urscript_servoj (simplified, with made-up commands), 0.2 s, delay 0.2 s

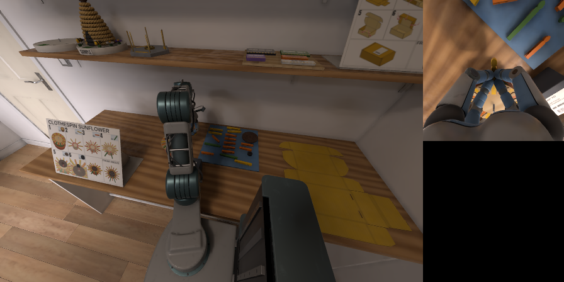R joints 72 1 18 95 0 67 -159, 222 -537 113, 0 -1 -100, 8 100 -1, 8, tips 0 -12 159, 15 0 158, 0 15 158, -13 0 158. Torso joints 499. Base. Head -78 44. Camera -43 82 675, 15 -70 -69, -98 -21 0
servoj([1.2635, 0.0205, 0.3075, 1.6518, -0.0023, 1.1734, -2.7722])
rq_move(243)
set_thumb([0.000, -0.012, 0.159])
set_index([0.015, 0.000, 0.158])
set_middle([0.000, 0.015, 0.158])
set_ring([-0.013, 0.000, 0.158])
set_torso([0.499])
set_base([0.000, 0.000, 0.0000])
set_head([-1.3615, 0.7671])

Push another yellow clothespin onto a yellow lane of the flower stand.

servoj([1.3152, 0.0815, 0.4286, 1.4410, 0.0051, 1.2670, -2.6658])
rq_move(210)
set_thumb([0.000, -0.024, 0.158])
set_index([0.023, 0.000, 0.158])
set_middle([0.000, 0.023, 0.158])
set_ring([-0.023, 0.000, 0.157])
set_base([0.000, 0.000, -0.0002])
set_head([-1.3602, 0.7672])
